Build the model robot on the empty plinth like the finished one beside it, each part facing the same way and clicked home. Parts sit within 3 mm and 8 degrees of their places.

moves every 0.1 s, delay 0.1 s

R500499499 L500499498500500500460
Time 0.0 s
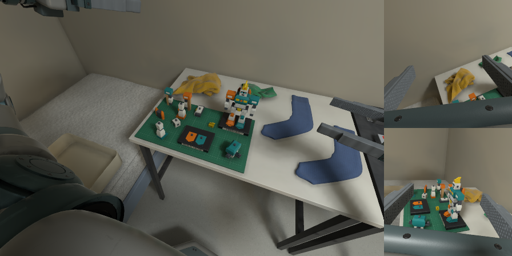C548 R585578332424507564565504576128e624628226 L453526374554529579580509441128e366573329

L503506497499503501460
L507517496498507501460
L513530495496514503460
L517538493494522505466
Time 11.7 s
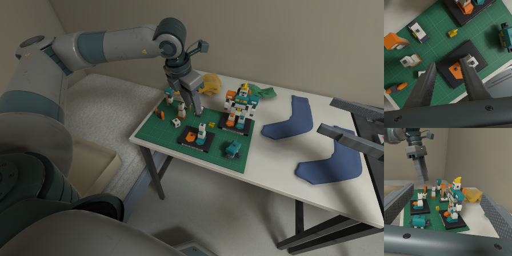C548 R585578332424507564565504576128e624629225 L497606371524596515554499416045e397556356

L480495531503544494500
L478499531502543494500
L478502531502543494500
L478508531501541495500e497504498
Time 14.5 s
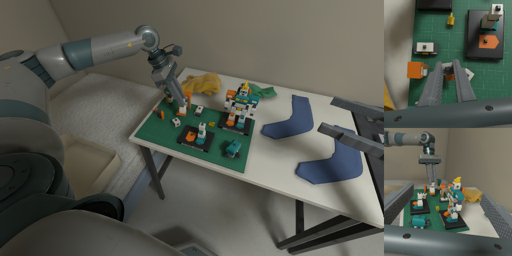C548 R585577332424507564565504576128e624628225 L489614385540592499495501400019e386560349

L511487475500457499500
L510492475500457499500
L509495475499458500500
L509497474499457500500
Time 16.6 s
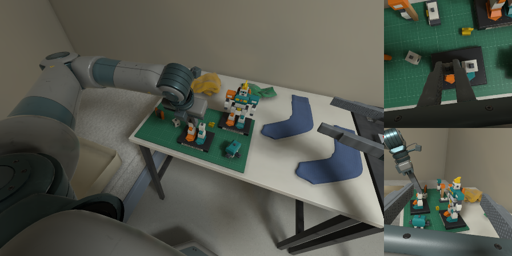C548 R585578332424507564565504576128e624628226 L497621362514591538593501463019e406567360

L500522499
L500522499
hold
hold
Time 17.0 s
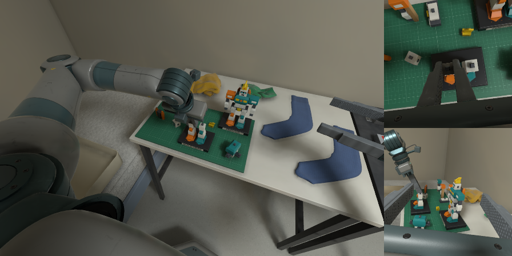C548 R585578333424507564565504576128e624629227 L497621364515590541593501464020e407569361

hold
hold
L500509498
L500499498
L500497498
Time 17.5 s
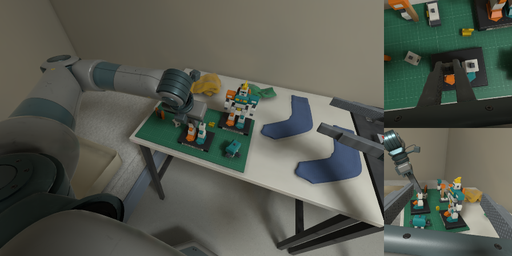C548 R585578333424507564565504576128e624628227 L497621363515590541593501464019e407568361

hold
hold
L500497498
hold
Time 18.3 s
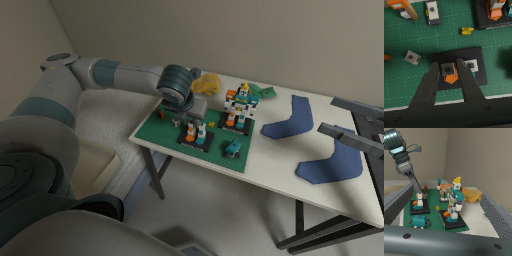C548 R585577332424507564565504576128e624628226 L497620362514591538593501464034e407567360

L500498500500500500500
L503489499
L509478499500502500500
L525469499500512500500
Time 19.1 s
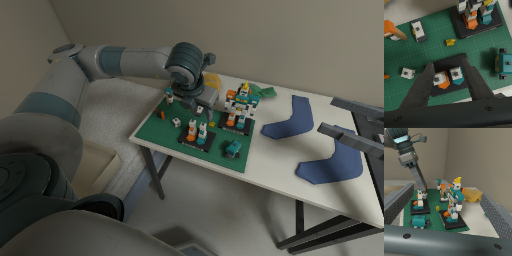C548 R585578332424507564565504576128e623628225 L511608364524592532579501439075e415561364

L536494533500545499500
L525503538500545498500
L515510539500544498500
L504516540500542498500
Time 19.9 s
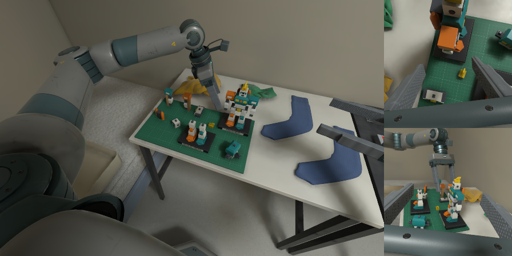C548 R585579332424507565565504576128e623629225 L522614389540592494488499401090e416566363

L460533529501518500500
L459529521501508500500
L463522513
L475513506
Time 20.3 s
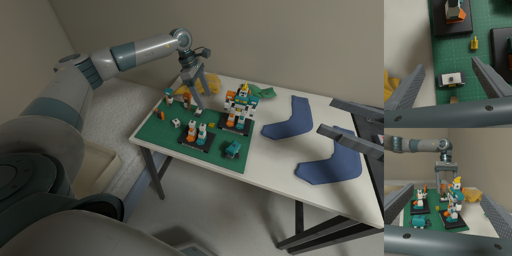C548 R585579332424507564565504576128e623629225 L509626399538591486466499406090e410570361

L487506502
hold
hold
hold
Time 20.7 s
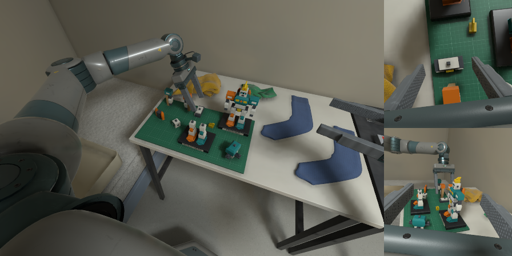C548 R585579332424507564565504576128e624629225 L504628400538591486466500406090e408571360

L501501498
L503510497
L506521496
L507527496
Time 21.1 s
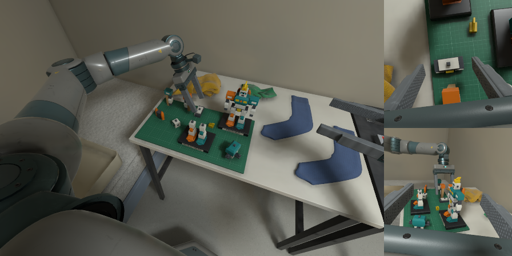C548 R585579332424507564565504576128e624629225 L505632399538591486466500406090e409572360

L507527496
L505519497
L502510498501500501460
L500503498501500500460
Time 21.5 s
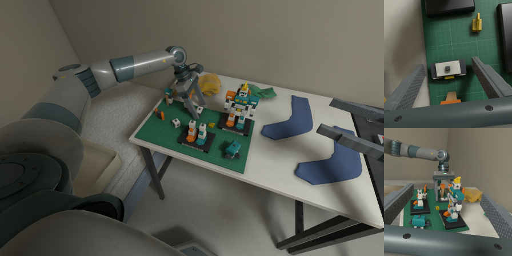C548 R585579332424507564565504576128e623629225 L507640399538591486466500406075e410576360

L500500499500500500460
L500500499500500500490
L500498499500500500490
L500490498500498500490
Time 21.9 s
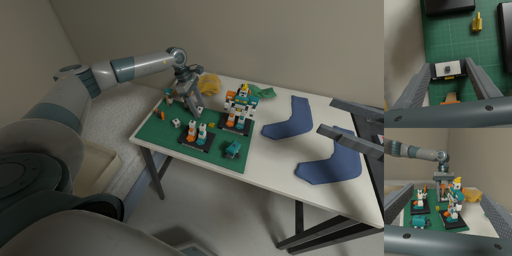C548 R585579332424507564565504576128e624629225 L507640399538592486466500406065e411576360

L500480496500495500500
L500467489500485500500e485484498
L499461480500475500500
L499461473500465500500
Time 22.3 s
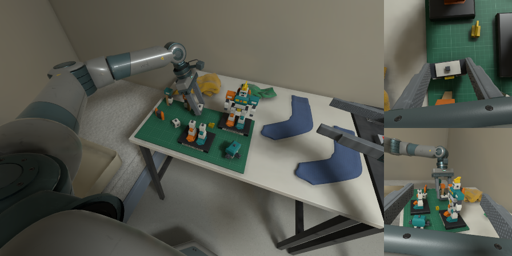C548 R585578332424507564565504576128e624628225 L507630396539592493481500402065e406571359

L498465469500461500500
L498470469500458499500
L497474469500458499500
L496477469499457499500
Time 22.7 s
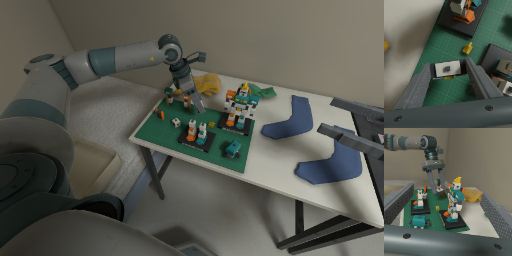C548 R585578332424507564565504576128e624628225 L506619385538591513530501404065e398566356

L495479467499457500500
L494480464499456500500
L494481461500457500500e528493514
L494484459500460500500
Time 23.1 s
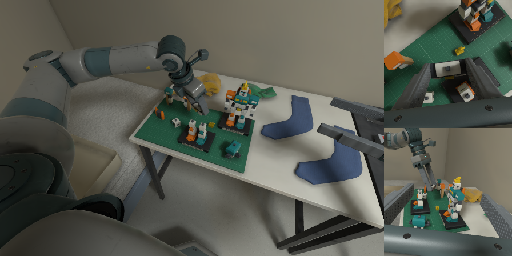C548 R585578332424507564565504576128e624628225 L504612373528591530573500432065e402564358

L494489458500465500500
L495496465500474501500
L496503475499483501500
L497506486
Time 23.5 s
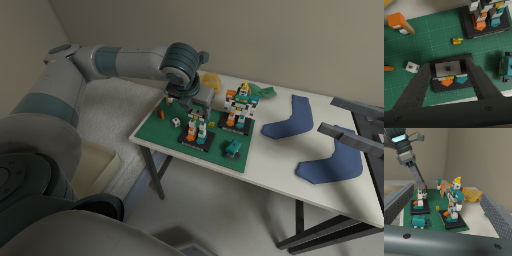C548 R585577332424507564565504576128e624628226 L502610361516591538592501461065e413563363

L498504493499497500500
hold
L500500499
hold
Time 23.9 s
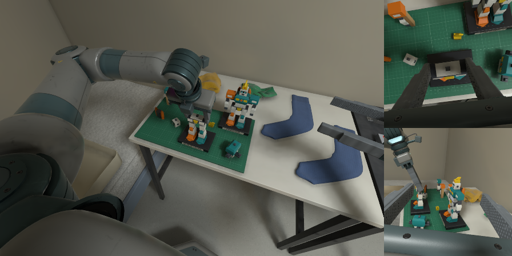C548 R585577332424507564565504576128e624628226 L502611360515591538593500463065e414564363

hold
L501501500501501500500
L502502501502502499500
L502503501
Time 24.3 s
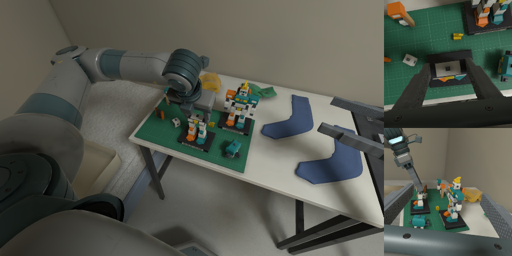C548 R585577332424507564565504576128e624628225 L502611360515591538593500463065e414564363

L500504501
L499506500
L499508500
L500512499
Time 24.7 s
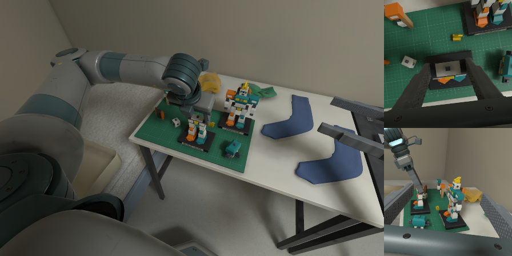C548 R585577332424507564565504576128e624628226 L503614360516591539592500462065e413566363

L500515500
L500517500
L500521500
L500522500
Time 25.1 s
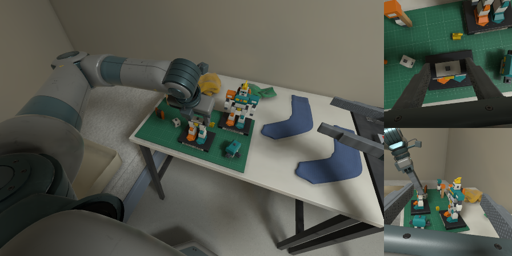C548 R585577333424507564565504576128e624628227 L503615361517590540592500462065e413568364

hold
hold
hold
hold
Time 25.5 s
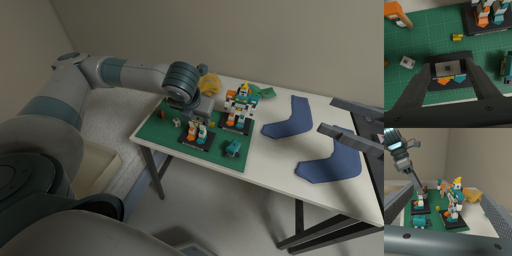C548 R585578333424507564565504576128e624628227 L503615362517589542592500462065e413568364

L500510499
L500499499
L500497499497501501500
hold
L500497498
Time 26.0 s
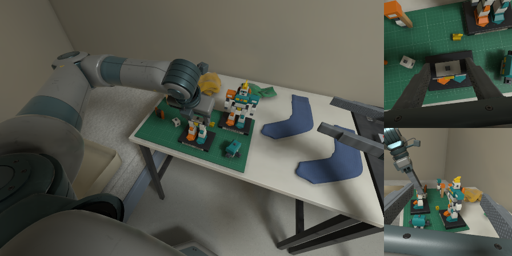C548 R585577332424507564565504576128e624628226 L503615360517590540592500462065e413567363

hold
hold
L500497498499501501514
hold
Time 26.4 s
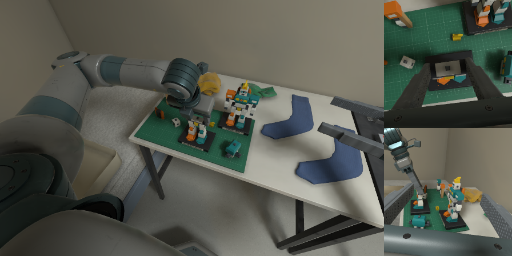C548 R585577332424507564565504576128e624628225 L503615360517590540592500462065e413567362

hold
hold
R498500500500500500460 L499498499
R489504501499503499460 L498488497e501492501
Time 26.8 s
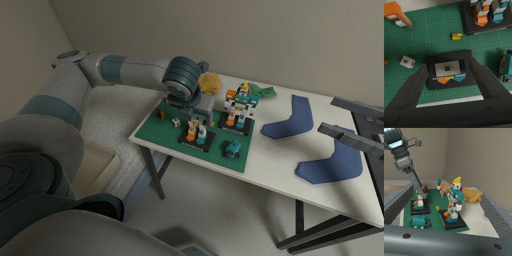C548 R585577332424507564565504576122e624628226 L503614360516591539592500461079e413567363

R478508503498507498460 L496476496500502500500e497483501
R466515506496514495470 L489464503501512499500
R460519508494521493500 L481459513502524498500
R459521508490524491500 L475464523503533498500e425474468
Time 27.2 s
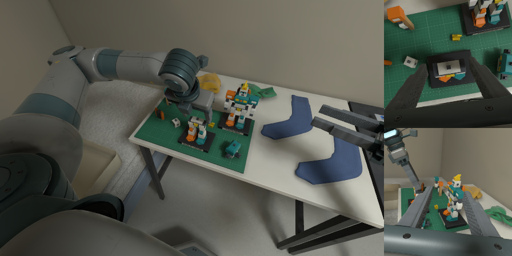C548 R577582334432512572573504569058e621632223 L500607360519590538589500454079e405560360

R462521506488525490500e488506517 L474472528503538497500
R469521505486524491500e483504533 L476481530503539497500
R475521505485524492500e478503546 L478486529503539496500
R478520504484523493500e476497556 L478489528503538496500
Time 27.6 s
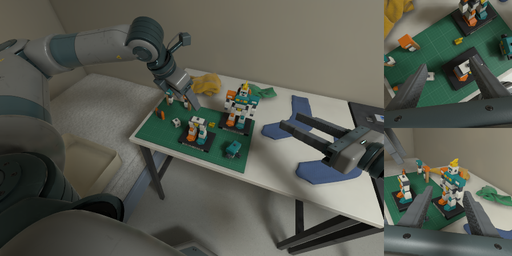C548 R564590336457530585590503544058e615634232 L492597370537589528560500420079e382555347

R478520503483524494500e471493563 L478490527502537495500
R478520501482524495500e466489566 L477492526502537495500
R478521500481524497500e468481568 L476493526502537495500
R478521499481525498500e475470567 L475495527502537495500
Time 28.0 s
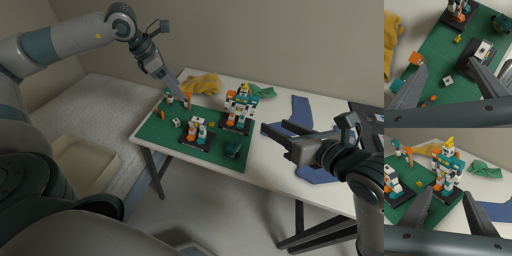C548 R556597338485550585599503516058e604631253 L484594380551586509519499402079e374554340

R482518499486523498500e489465555 L478496523501531496500
R486512499493518499500e504463540 L484498518501523498500
R490509499499514499500e521456530 L488498512501516499500
R491507499502512500500e531441530 L489499510501512499500
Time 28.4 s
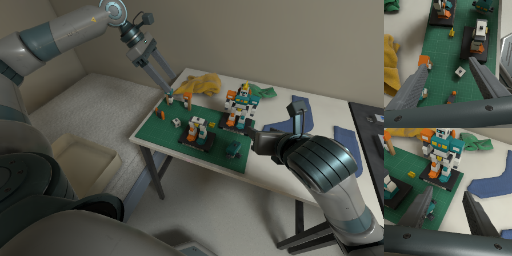C549 R549603337507562578600501490058e604618269 L477594388555583491484500401079e376555341

R491507499502512500500e532424536 L489499510500511499500
R490507500502512500500e525407542 L488500511500510499500
R490509500501513500500e510398546 L489500510500509500500
R490512499500514500500e491397547 L490500509500507500500
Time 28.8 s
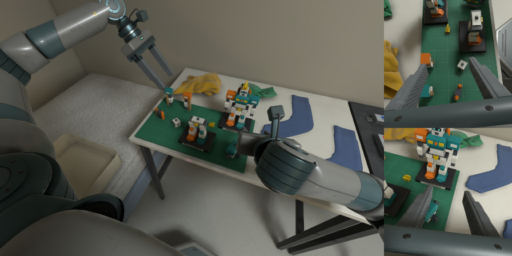C548 R546606338519559578597501475058e612588284 L473593392554582483471500404079e378556343

R488513498499516501500e472405546 L492500508500505500500
R488514498499517501500e459419541 L492500507500504500500
R484518499497519501500e449442536 L494500506500503500500
R479525500493522503500e441467530 L496499503
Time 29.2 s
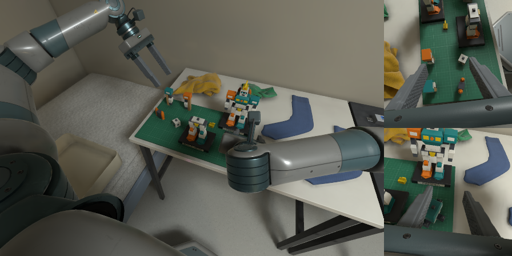C548 R541610338534558574590501457058e599559299 L469594395553582479464500407079e381556345

R477529500492522504500e445484524 L499499501501501500500
R482528501493517505500e459492515
R490521501496510503500e477495508
R496510501498505502500e491498503
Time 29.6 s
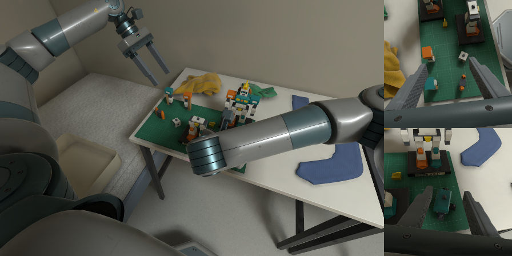C549 R535620339548565559578500437058e584554305 L469594396553582479463500407079e381556345

R499504499e497501501
Re500501500
hold
hold
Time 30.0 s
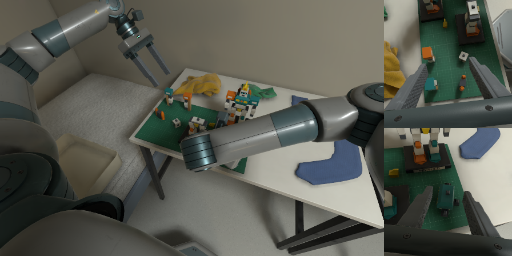C549 R534623339549567557576500435058e583555305 L469595396553582479463500407079e381556345

hold
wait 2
R500498498
hold
hold
